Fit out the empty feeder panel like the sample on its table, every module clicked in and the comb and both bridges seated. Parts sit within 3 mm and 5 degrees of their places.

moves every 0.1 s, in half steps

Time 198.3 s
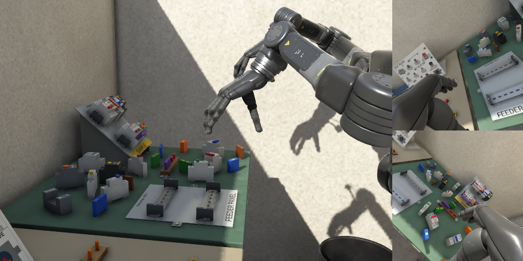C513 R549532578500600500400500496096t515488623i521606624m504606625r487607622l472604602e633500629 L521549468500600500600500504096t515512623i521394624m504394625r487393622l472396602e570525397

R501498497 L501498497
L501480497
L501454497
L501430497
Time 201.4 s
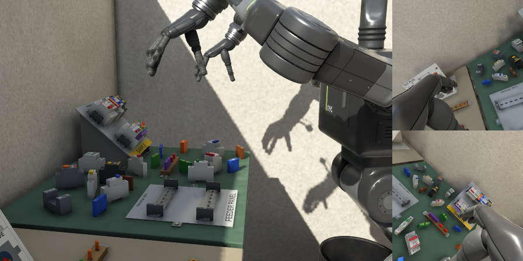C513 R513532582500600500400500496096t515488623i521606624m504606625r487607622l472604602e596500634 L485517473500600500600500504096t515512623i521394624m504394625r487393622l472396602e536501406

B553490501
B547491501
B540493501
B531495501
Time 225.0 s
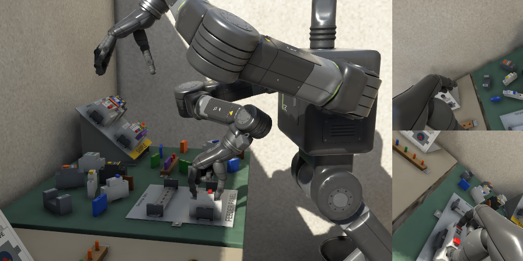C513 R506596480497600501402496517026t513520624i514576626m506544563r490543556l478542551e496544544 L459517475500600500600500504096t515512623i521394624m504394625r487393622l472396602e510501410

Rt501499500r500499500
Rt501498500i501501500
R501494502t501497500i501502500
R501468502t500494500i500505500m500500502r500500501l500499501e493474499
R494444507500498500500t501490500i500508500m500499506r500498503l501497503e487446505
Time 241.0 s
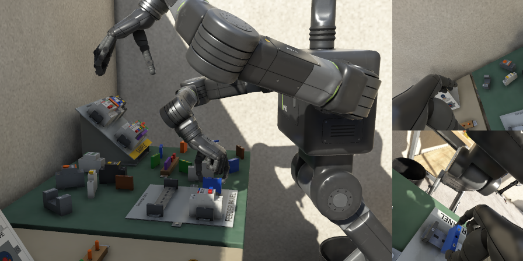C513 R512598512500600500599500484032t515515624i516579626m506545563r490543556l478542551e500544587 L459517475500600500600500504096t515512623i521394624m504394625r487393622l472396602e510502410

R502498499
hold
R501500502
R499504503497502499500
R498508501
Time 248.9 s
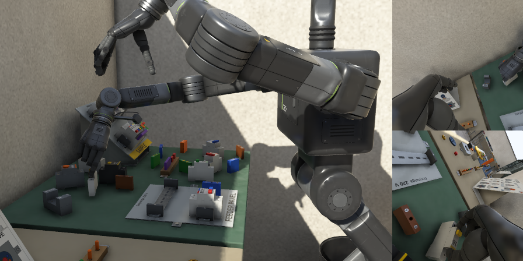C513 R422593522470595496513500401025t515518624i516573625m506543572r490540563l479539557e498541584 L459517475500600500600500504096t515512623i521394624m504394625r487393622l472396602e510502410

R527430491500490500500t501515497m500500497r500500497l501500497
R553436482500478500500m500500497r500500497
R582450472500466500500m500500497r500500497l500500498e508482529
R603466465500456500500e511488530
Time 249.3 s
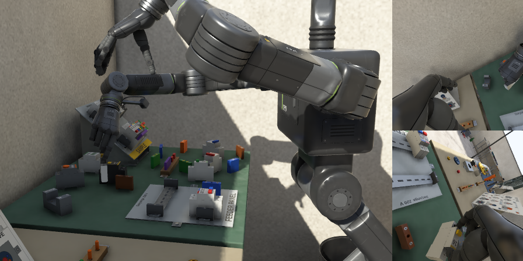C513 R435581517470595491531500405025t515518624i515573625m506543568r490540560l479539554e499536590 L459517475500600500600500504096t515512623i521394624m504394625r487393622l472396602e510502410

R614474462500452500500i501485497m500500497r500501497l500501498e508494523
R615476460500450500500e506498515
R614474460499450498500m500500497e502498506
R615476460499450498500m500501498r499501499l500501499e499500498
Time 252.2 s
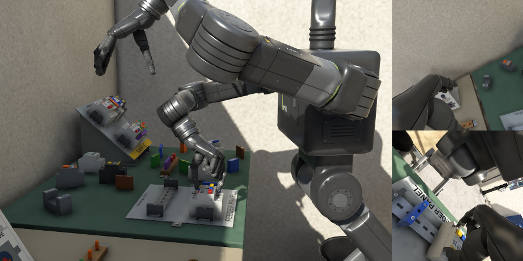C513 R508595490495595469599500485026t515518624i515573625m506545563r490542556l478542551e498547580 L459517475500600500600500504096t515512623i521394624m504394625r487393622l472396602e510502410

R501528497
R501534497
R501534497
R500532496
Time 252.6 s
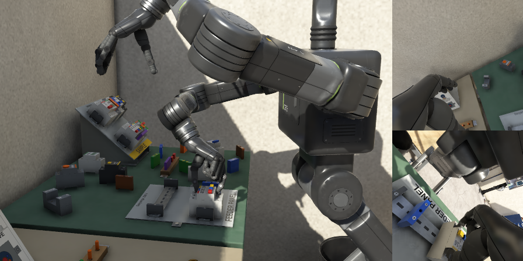C513 R508596490495594468599500484026t514517624i514572625m506545563r490542556l478542551e499549580 L459516476500600500600500504096t515512623i521394624m504394625r487393622l472396602e510502410

R498532496503500501500
hold
R498532496
hold
R499524498
R500514500
R500502500500500500500
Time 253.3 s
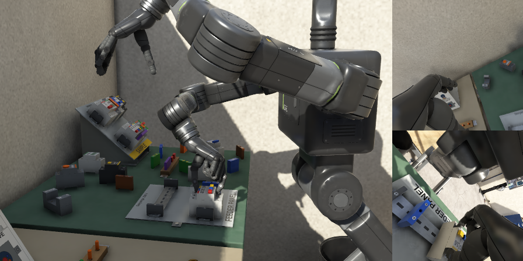C513 R508596490495595468599500484026t514517624i514572625m506545563r490542556l478542551e499549581 L459517475500600500600500504096t515512623i521394624m504394625r487393622l472396602e510502410

R503492501
R503492501
R504494500
hold
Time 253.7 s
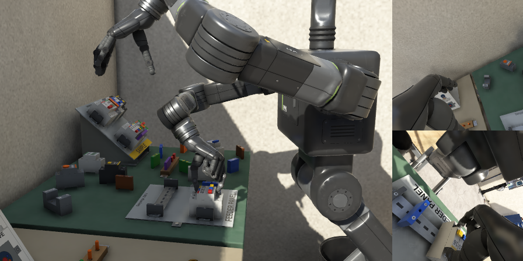C513 R508595490495594468599500484026t515517624i515572625m506545563r490542556l478542551e499549581 L459517475500600500600500504096t515512623i521394624m504394625r487393622l472396602e510502410

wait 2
R503498501t500508499i501493499r500501500
R503502501t500501500i500501500r500500499
Rt500499500r500499500
Rt500499500i500502500r500499500
Rt500498500i500502500
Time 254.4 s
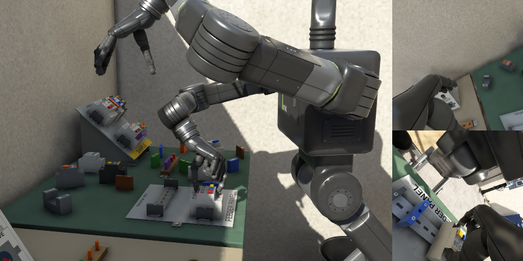C513 R508596490495594467599500484030t515515624i515574625m506545563r490541556l478542551e499549581 L459517475500600500600500504096t515512623i521394624m504394625r487393622l472396602e510502410

R501496502t500498500i500503500r500501500
R501476502502500499500t500496500i500506500m500499504r500499502l500499503
R502454499504500500500t500498500m500500506r500499506e489466494
R503446497514500498500t500501500m500500506r500499504l501498506
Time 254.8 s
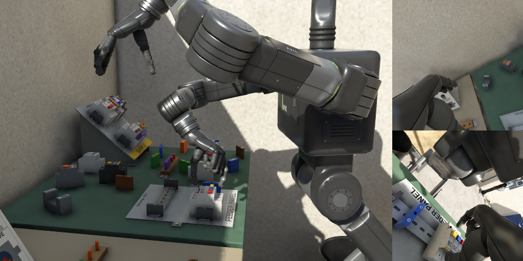C513 R508590490495595470599500484035t515512624i515579625m506545568r490540560l478541553e498546580 L459517475500600500600500504096t515512623i521394624m504394625r487393622l472396602e510502410

R500454496524500496500m500500506r500500503l500499504
R500468496530500494500t500501500m500499505r500501504l500500503
R500480496531500496500m500499504l500500502
R500488496529500496500r500500502
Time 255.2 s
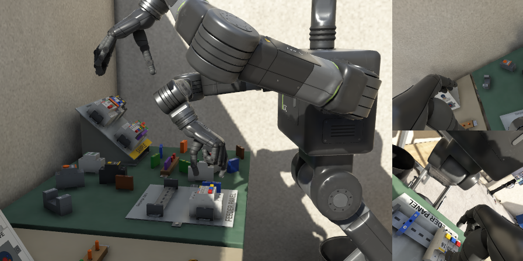C513 R508584490498600491599500484034t515513624i515580625m506544574r490541564l478540558e494538571 L459517475500600500600500504096t515512623i521394624m504394625r487393622l472396602e510502410

R501490497524500496500r500500502
R502494499516500497500l500500501
Rr500499501
Rr500499501
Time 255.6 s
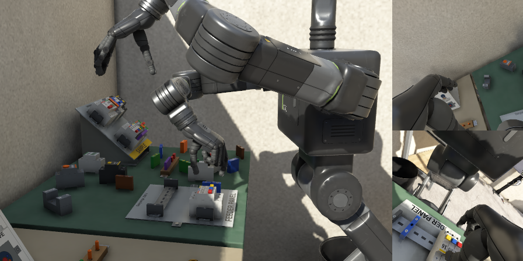C513 R508583490500600501599500484034t515513624i515580625m506544574r490540566l478540559e493536565 L459517475500600500600500504096t515512623i521394624m504394625r487393622l472396602e510502410

Rl501499501
hold
hold
hold
R501500502
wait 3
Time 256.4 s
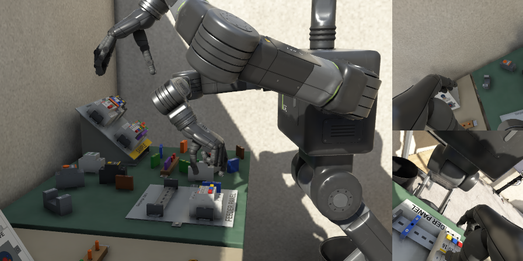C513 R508584490500600500599500484034t515513624i515580625m506544574r490540566l479539560e493536565 L459517475500600500600500504096t515512623i521394624m504394625r487393622l472396602e510502410

B500498495
B500493481
B499486463
B498480450
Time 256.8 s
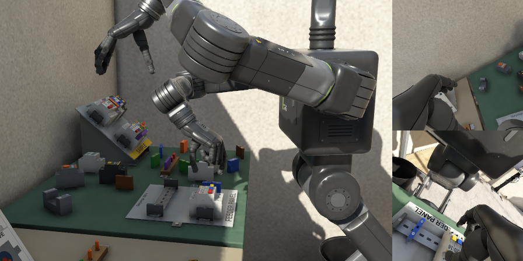C513 R507584496500600501598500479034t515513624i515580625m506544574r490540566l479539560e497536573 L457517484500600501600500499096t515512623i521394624m504394625r487393622l472396602e505502417

B498478446
B498480451
B498486464
B499493482
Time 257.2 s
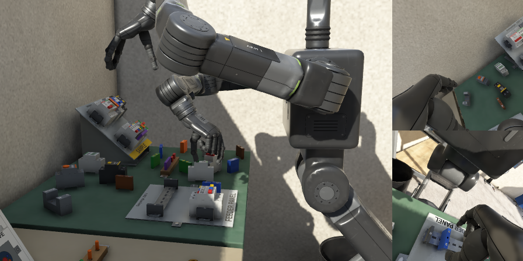C513 R508584518500600500594500465034t515513624i515580625m506544574r490540566l479539560e508536593 L457517513500600499599500484096t515512623i521394624m504394625r487393622l472396602e494502437

R502498490
hold
hold
hold
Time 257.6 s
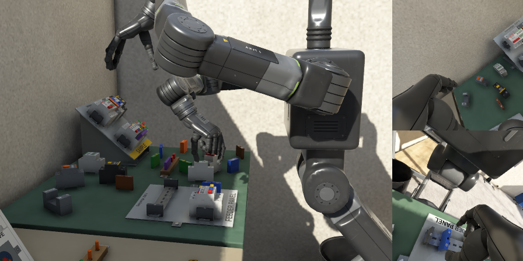C513 R508584516500600500593500464034t515513624i515580625m506544574r490540566l479539560e509536594 L457517512500600500599500484096t515512623i521394624m504394625r487393622l472396602e493502438

hold
hold
hold
hold
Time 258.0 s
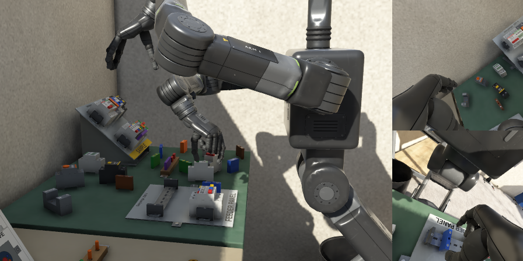C513 R508584517500600500593500464034t515513624i515580625m506544574r490540566l479539560e509536594 L457517513500600500599500484096t515512623i521394624m504394625r487393622l472396602e493502438

R513500529500508500500t500499500i500502500 L496486480
R526502565500516500500t500493500i500507500 L488476457
R534504596500524500500t500490500i500510500 L480482426
R541506611500530500500t500492500e567498626 L474496402
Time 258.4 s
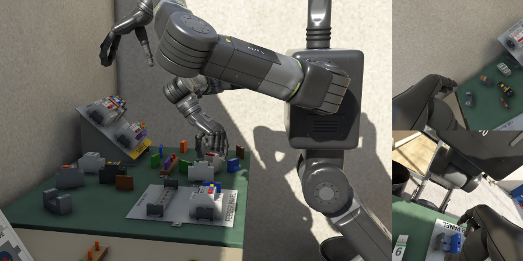C513 R512584528500600500589500455043t515507624i515587625m506544574r490540566l479539560e515537608 L454514504500600500599500484096t515512623i521394624m504394625r487393622l472396602e495502432

R546506618500532500500 L469504387
R546504618500532500500 L468506383
R544506618500530500500 L467506386e538522430
R544508618500530500500 L468510388e538522436
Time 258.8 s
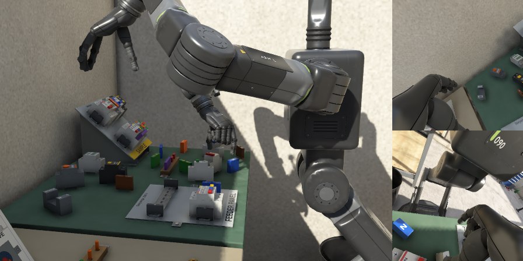C513 R521586553499600500577500436049t515503624i515590625m506544574r490540566l479539560e535536634 L447515480500600500599500484096t515512623i521394624m504394625r487393622l472396602e502508416

R544510618501530497500 L471530401e538530441
R544510618501530497500 L477558421e536540446
R544514618502532499500 L487588453e531546456
R543514616500532500500 L498602486
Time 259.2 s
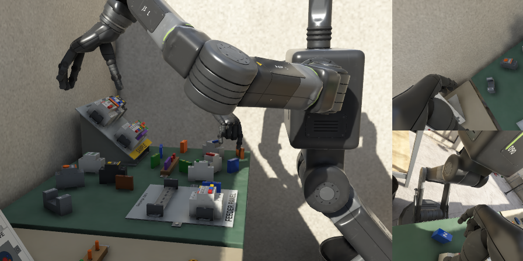C513 R530588578500600500560500420049t515503624i515590625m506544574r490540566l479539560e565533650 L442527464500600500599500484096t515512623i521394624m504394625r487393622l472396602e509515405

R541516617500530500500 L503592501
R543516616502530499500 L503570501
R541516611502530499500 L502538499
R537516604502528499500
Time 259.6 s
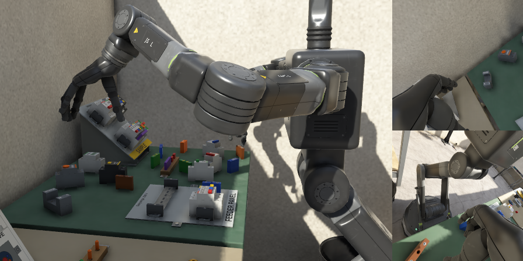C513 R539592602500600500541500409049t515503624i515590625m506544574r490540566l479539560e593527653 L442542464500600500599500484096t515512623i521394624m504394625r487393622l472396602e512522402

R529522579502520499500 L500500500
R520526552502512499500
R508518525500506500500
R501506508
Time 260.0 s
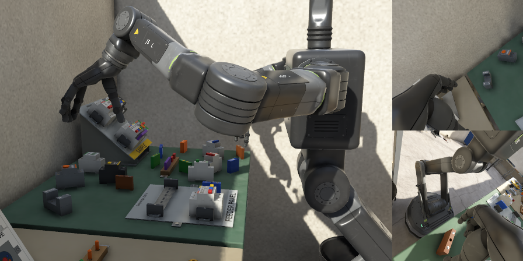C513 R544597615500600500531500405049t515503624i515590625m506544574r490540566l479539560e603524652 L442543464500600500599500484096t515512623i521394624m504394625r487393622l472396602e512522402

hold
hold
hold
hold
R498498496 L500498500
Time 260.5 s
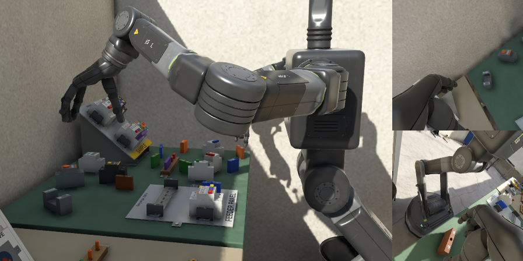C513 R544597615500600500531500405049t515503624i515590625m506544574r490540566l479539560e603524652 L442543464500600500599500484096t515512623i521394624m504394625r487393622l472396602e512522402

R497498497 L498498501
hold
L500498500
hold
hold
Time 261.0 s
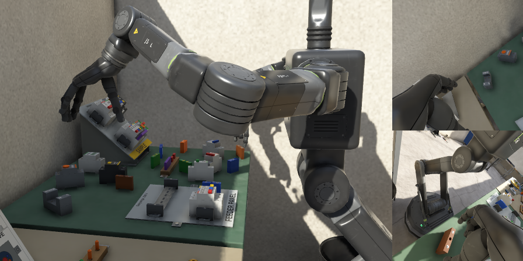C513 R543597614500600500531500405049t515503624i515590625m506544574r490540566l479539560e602524652 L442542464500600500599500484096t515512623i521394624m504394625r487393622l472396602e512522402

R502510499t500504500i500497500
R504520498502502499500t500506500i500495500
R502524499i500495500
R500520500t500505500i500495500
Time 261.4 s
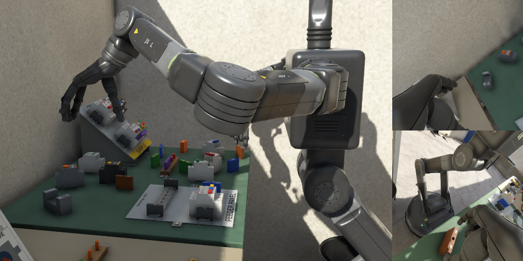C513 R544600614500600501530501405042t515508624i515586625m506544574r490540566l479539560e602524652 L442542464500600500599500484096t515512623i521394624m504394625r487393622l472396602e512522402

R500514500t500505500i500495500
R502508499i500495500
Rt500504500i500495500
Rt500503500i500495500
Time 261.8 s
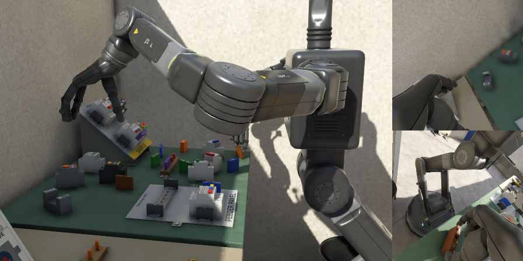C513 R544602614500600501530500405034t515513624i515579625m506544574r490540566l479539560e601525652 L442542464500600500599500484096t515512623i521394624m504394625r487393622l472396602e512522402

R499498498t500499500i500499500
Rt501505500i501495500r500500499l500500499
Rt501511499i501490499m500500497r500500497l500500498
R500494500t501515498i501486498l501500497
R499470498m500500497r500500497
R498444494t500515498i501484498m500500497r500500497l501501497
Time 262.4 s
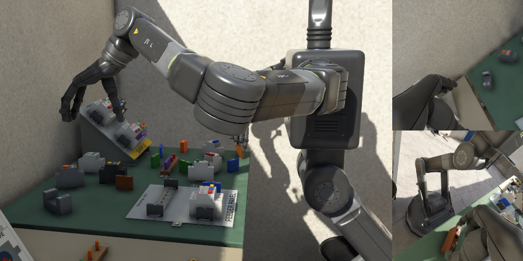C513 R544600614500600501530500405032t515514624i515578625m506544571r490540563l479539557e602524652 L442542464500600500599500484096t515512623i521394624m504394625r487393622l472396602e512522402

R494430475500492500500m500500497r500500497
R485432450499484498500m500500497r500500497l500500498
R473446416499476498500t501515498m500500497r500500497l500500498
R465464393500468500500
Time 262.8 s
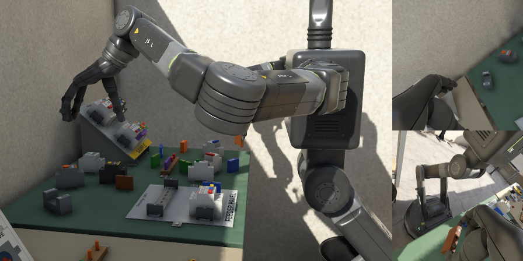C513 R540587604500600500539500408032t515514624i514578626m506544567r491540560l479539554e596525653 L442542464500600500599500484096t515512623i521394624m504394625r487393622l472396602e512522402

R463474381500464500500m500500497r500501498l500501498e375526503
R462478379500464500500
R464484379500464500500
R466492378497464499500m500501498r499501499l500501499
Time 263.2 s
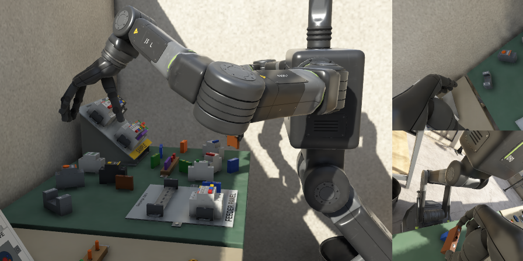C513 R533583579500600501562501422032t515514624i514578626m506544564r491540558l479540552e567531650 L442542464500600500599500484096t515512623i521394624m504394625r487393622l472396602e512522402

R464494380498466501500e347520437
R464496379498464501500e351516420
R465498376498464501500t500515498r500501499l500501499e358514402
R466498378500464500500e372512387
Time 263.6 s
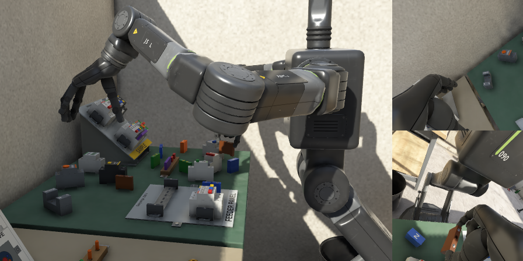C513 R525582554501600501580500440032t515514624i514578626m506545563r490541557l478542551e535535634 L442542464500600500599500484096t515512623i521394624m504394625r487393622l472396602e512522402

R466496380500464500500e387508376
R466496378498464501500r500502499e401502368
R466498380498464501500e417500361
R467498381498464501500e434498359
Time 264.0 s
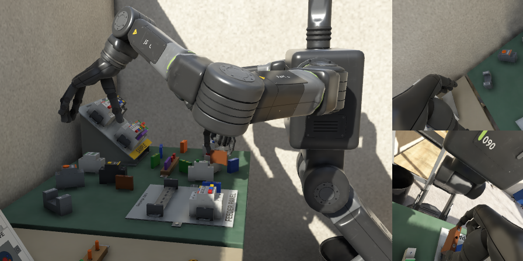C513 R517582528501600501593499463032t514514624i514578626m506545563r490543556l478542551e514536606 L442543464500600500599500484096t515512623i521394624m504394625r487393622l472396602e512522402

R471502395499466503500
R476512412499472503500
R485528443498482501500
R493540473498492501500
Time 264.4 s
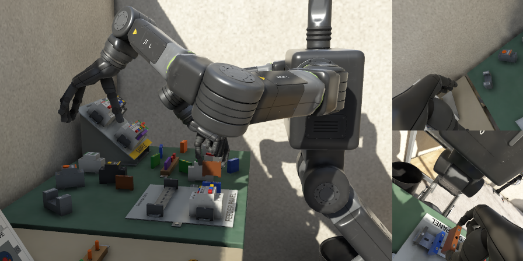C513 R511585509501600501598499483032t514514624i514578626m506545563r490543556l478542551e507538583 L442543464500600500599500484096t515512623i521394624m504394625r487393622l472396602e512522402

R499530494
hold
hold
R503498501
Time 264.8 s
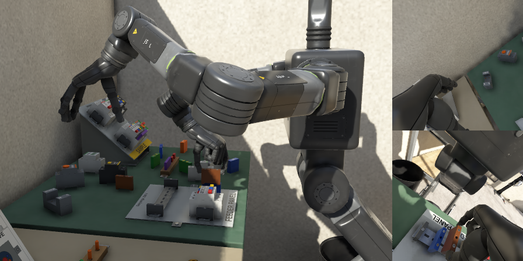C513 R511589508500600500599500484032t514514624i514578626m506545563r490543556l478542551e507540582 L442542464500600500599500484096t515512623i521394624m504394625r487393622l472396602e512522402

hold
hold
hold
R504498505
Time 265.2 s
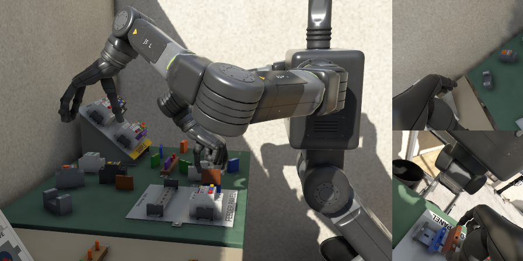C513 R511589508500600500599500483032t514514624i514578626m506545563r490543556l478542551e507540582 L442543464500600500599500484096t515512623i521394624m504394625r487393622l472396602e512522402

hold
hold
hold
R503502503500498500500
R503506503502496499500
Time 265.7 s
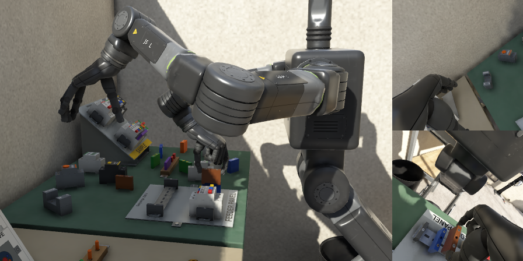C513 R511589509500600500599500484032t514514624i514578626m506545563r490543556l478542551e507540582 L442543464500600500599500484096t515512623i521394624m504394625r487393622l472396602e512522402

R503518503
R501528502e502510495
R501536502e503512497
R503534503
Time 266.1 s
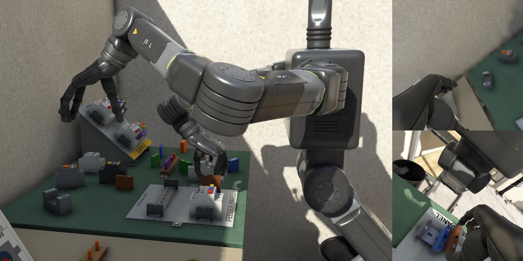C513 R511595509501600501599499485032t514514624i514578626m506545563r490543556l478542551e508542581 L442542464500600500599500484096t515512623i521394624m504394625r487393622l472396602e512522402

R503528503
R502520506
R502516506
R502514504
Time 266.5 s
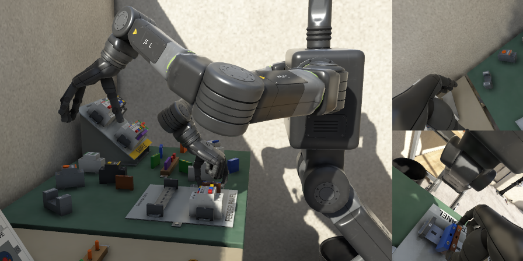C513 R511600510501600501599499485032t514514624i514578626m506545563r490543556l478542551e508545581 L442543464500600500599500484096t515512623i521394624m504394625r487393622l472396602e512522402

hold
R503506501
hold
hold
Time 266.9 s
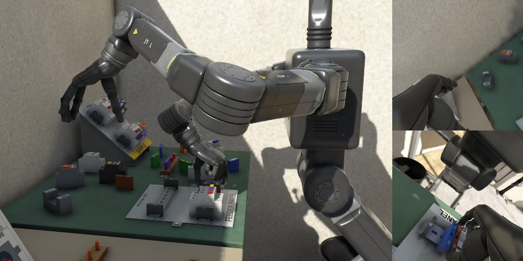C513 R511601509501600501599499485032t514514624i514578625m506545563r490543556l478542551e508545581 L442543464500600500599500484096t515512623i521394624m504394625r487393622l472396602e512522402

R503502503500498500500t501511499i502489499
R503498503500496500500t500504500i500496500
Rt500499500i500501500
Rt500499500i500501500
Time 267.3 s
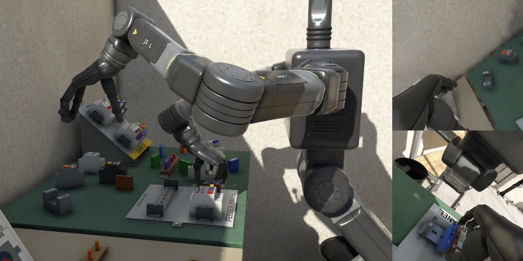C513 R511601510501600501599499487034t514513624i514579626m506545563r490543556l478542551e508545581 L442543464500600500599500484096t515512623i521394624m504394625r487393622l472396602e512522402

Rt500498500i500502500
R503496501t500498500i500502500
R503476501t500496500i500505500m500500502r500499501l500499501
R499458503m500499506r500499502
